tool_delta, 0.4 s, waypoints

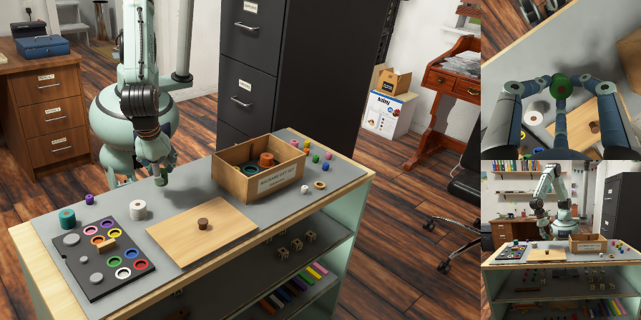R -184 616 926, 10 96 25, 93 0 -36, 34, tips 0 -24 147, 21 13 147, -22 13 146. Base. Camera 1506, 3 52 85, 100 -6 0

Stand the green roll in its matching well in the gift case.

R565559467497501511485t500509497i489493495m510494496 B500500500
